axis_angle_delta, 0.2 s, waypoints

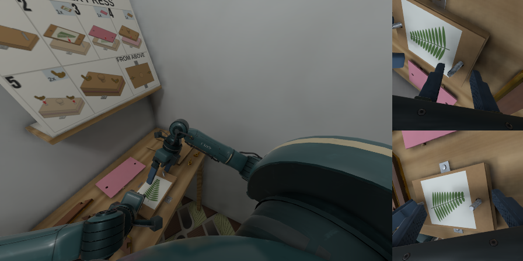R 429 -123 56, 0 53 -85, 43 -77 -48, 100. L 369 -10 45, 53 -21 -82, -42 77 -47, 40. Base. Camera 98 -53 510, 63 -48 -61, -61 -79 0

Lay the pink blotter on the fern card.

right position: 1.2 0.3 1.0; rotation: 0.36 0.81 -0.46 0.1
left position: 1.0 0.9 0.9; rotation: -0.37 -0.82 0.44 0.1
base: 0.0 0.0 0.0
